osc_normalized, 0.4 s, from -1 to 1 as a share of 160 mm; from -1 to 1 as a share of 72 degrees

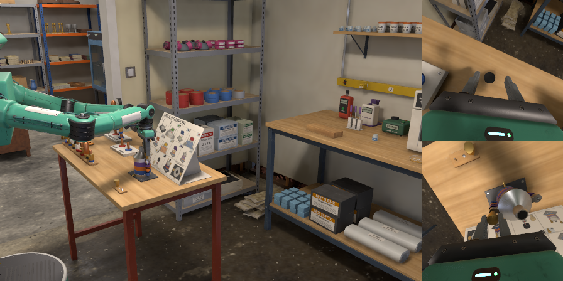R 728 -229 143, -1 -1 -100, -10 100 -1, 24. L 837 326 65, 47 27 -84, 49 -87 -1, 58. Base. Camera 331 -2049 788, 36 88 -30, 93 -38 0

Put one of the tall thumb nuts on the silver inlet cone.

[-0.001, 0.007, -0.036, 0.000, 0.000, 0.000, 1.00, 0.000, 0.000, 0.000, 0.000, 0.000, 0.000, -0.05, 0.000, 0.000, -0.001]
